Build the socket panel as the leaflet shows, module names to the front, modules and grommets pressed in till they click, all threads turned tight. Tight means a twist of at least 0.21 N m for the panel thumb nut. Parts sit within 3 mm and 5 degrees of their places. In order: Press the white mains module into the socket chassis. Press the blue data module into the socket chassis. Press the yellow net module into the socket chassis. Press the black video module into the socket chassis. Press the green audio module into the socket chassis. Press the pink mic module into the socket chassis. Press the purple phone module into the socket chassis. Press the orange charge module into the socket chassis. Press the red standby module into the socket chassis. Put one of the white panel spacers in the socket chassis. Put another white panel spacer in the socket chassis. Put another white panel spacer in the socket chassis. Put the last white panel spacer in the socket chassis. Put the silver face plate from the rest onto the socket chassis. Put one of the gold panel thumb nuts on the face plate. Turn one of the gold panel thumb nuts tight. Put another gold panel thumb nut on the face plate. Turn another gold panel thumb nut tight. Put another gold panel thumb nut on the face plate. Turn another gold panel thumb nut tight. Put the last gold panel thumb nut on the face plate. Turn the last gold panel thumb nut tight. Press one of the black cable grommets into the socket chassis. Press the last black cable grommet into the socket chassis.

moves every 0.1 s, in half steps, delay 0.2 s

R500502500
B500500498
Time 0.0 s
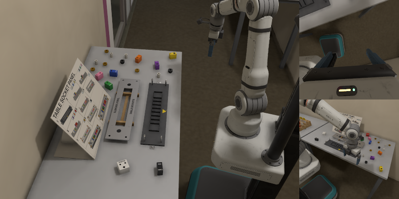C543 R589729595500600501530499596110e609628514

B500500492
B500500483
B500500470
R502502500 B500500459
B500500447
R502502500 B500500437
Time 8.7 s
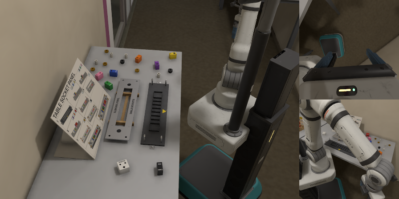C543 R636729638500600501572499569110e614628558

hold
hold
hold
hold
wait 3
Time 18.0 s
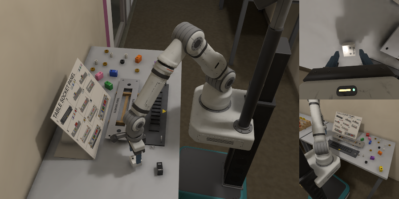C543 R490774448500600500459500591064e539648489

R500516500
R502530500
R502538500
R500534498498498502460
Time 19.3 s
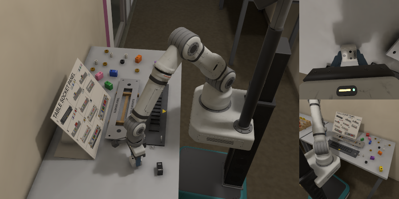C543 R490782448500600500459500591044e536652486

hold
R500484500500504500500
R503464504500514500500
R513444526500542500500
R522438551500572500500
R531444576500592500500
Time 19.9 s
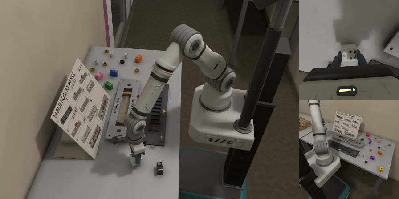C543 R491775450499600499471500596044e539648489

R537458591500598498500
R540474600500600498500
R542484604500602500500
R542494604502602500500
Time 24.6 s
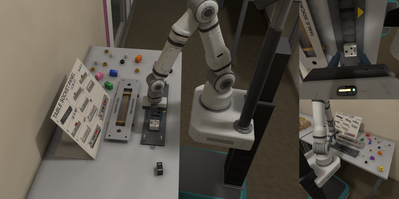C543 R509769505499600499600501491057e555631521

R433496619502502500500
R431498621502502500500
R431500621502502500500
R431504621502502500500
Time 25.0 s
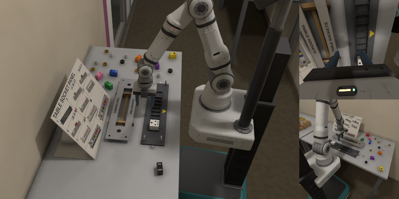C543 R495766528499600499599501490064e549633531

R431506621502502500500
R431508621502502500500
R431508623
R431512623502502500500
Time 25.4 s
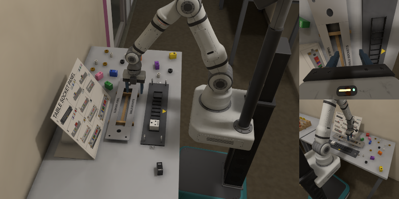C543 R481766553499600499599501488064e540638542

R429512620
R429514620502502500500
R431516619
R433520617502502502500
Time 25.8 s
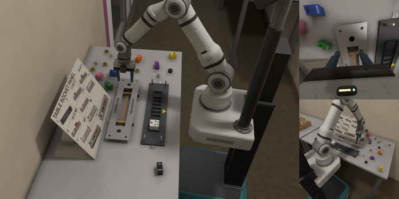C543 R467767578499600499599500487064e530648555

R439522605
R449522588500502500500
R462522564500502500500
R477520538
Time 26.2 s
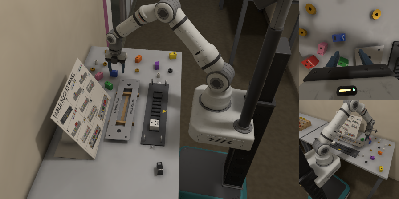C543 R454771601499600500599501486064e521661567

R490516519
hold
hold
hold
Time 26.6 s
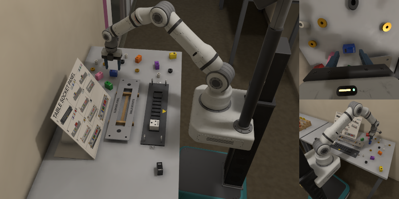C543 R450774608499600500599501485064e519666570

hold
hold
R500514498
R502528498
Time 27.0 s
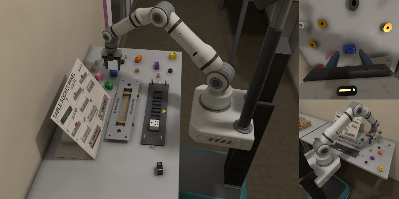C543 R450774608499600500599501485064e519666570

R502536498
R502534500502500500460
R500524500502500500460
R500514500500500500460
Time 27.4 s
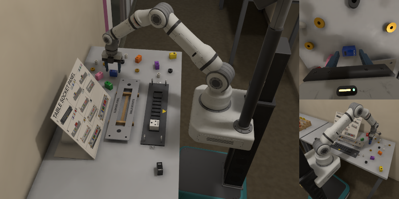C543 R450780608499600500599501485064e517668571

R500508500500500500460
R500504500500500500460
R500502500500500500460
R500502500500500500490
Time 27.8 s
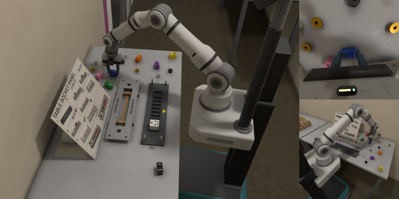C543 R450781608499600501599501485044e517669571

R502502500500500500490
R500502500500500500490
R500502500
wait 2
R500486498
R503468494
R518450470
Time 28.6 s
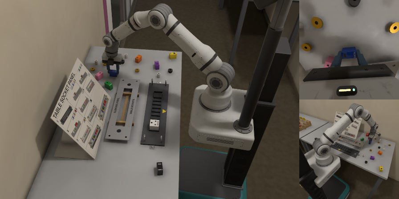C543 R450781608499600500599501485044e517669571

R537446442500498500500
R555450414
R567462397
R570474388500498498500
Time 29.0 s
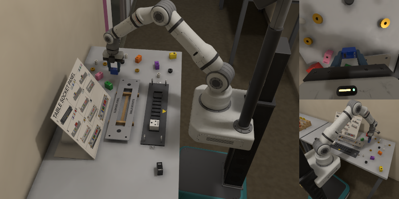C543 R455771600499600501599501486044e524657563

R572482386
R572488386498498500500
R574490386498498500500
R574492386
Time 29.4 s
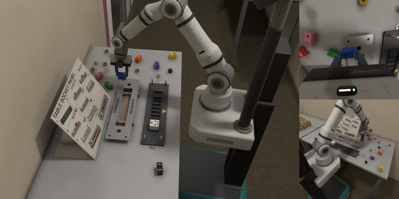C543 R470766577499600501599501487044e535643550

R572496386
R572498386498498500500
R572500386
R572502386
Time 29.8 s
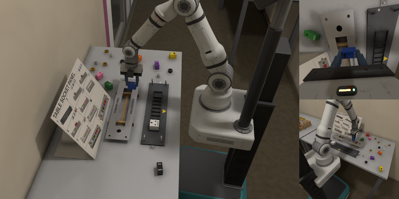C543 R485764554499600501599501488044e545635539

R570506386500498498500
R570510388
R568512391498498500500
R558516406498498500500
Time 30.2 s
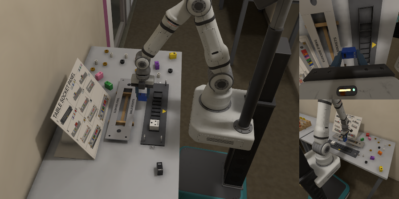C543 R499765531499600501599501489044e555631529

R545518427
R528518451
R516516472498500500500
R505512489
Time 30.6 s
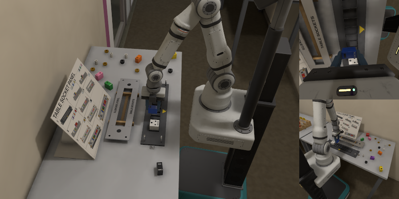C543 R511768513499600501600501490044e558630522

hold
R500502500
hold
R500504500
